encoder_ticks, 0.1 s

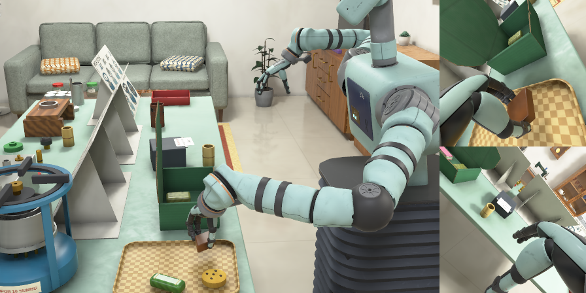R joints -66 68 83 143 110 -69 41, 276 -419 1003, 0 0 -100, 100 0 0, 81, tips 13 -10 103, 18 89 104, 3 90 105. L joints 48 63 -37 91 108 -69 -13, 554 263 835, 0 0 -100, -55 84 0, 36, tips 13 -14 104, 17 -62 105, 3 -63 105. Torso joints 197. Base. Camera 591 1327 1468, -7 -93 -35, -100 7 0
1292,2818,2989,3676,3294,1263,2514,81,13,-10,103,18,89,104,3,90,105,2599,2761,1632,3080,3278,1262,1905,36,13,-14,104,17,-62,105,3,-63,105,197,0,0,2048

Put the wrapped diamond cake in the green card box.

1292,2819,2988,3676,3294,1263,2514,81,13,-10,103,18,89,104,3,90,105,2650,2769,1621,3113,3291,1231,1976,22,14,-28,102,17,-53,103,3,-58,104,197,0,0,2048
